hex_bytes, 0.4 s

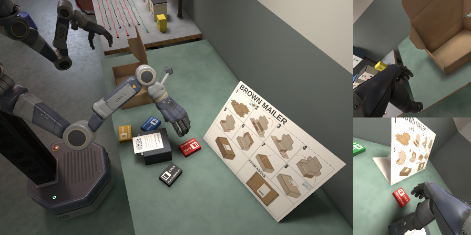R -5 708 554, -1 100 0, 84 0 -55, 73, tips 15 3 124, 21 91 125, 4 91 126, -12 92 122, -28 93 108. L -407 697 1085, 0 100 0, -95 0 -30, 73, tips 15 -3 124, 21 -91 125, 4 -91 125, -13 -91 121, -27 -92 108. Base. Camera 838, 0 77 64, 100 0 0

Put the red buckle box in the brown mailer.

8B9A8D9B0808804BB13C88008008008008008008008008008008008008008008008008008008008008003C7800800800800800800800800800800800800800800800800800800
